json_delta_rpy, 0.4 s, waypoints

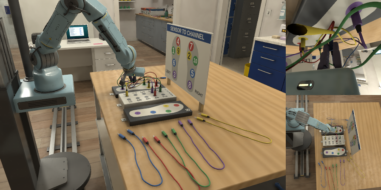R 500 -121 71, 27 46 -85, -86 50 0, 10. Base. Camera 205 -1212 480, 28 87 -41, 95 -31 0

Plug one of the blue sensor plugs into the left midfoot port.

{"arm": {"position": {"x": -0.3, "y": 0.0, "z": -15.3}, "grip": 0.00}, "base": {"forward": 0.0, "left": -0.1, "turn_left": 0.0}}
